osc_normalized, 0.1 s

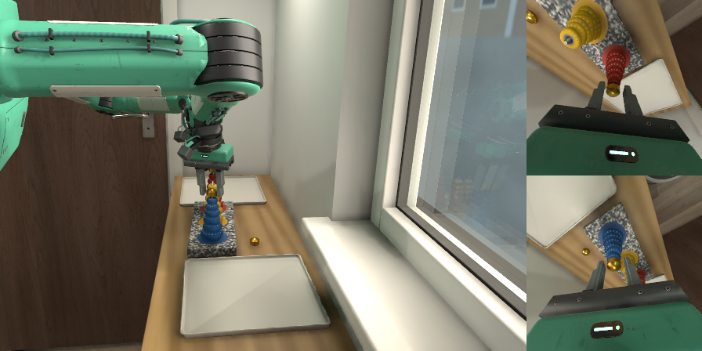R 536 67 155, 10 16 -98, -83 56 1, 35. L 582 260 155, 24 13 -96, -49 87 -1, 35. Base. Camera 304 -922 516, 33 89 -30, 94 -34 2

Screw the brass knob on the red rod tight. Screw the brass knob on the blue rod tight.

[-0.001, 0.003, -0.007, -0.034, 0.029, 0.000, 0.36, 0.008, 0.004, -0.006, -0.032, 0.058, 0.000, 0.37, 0.000, 0.000, 0.000]
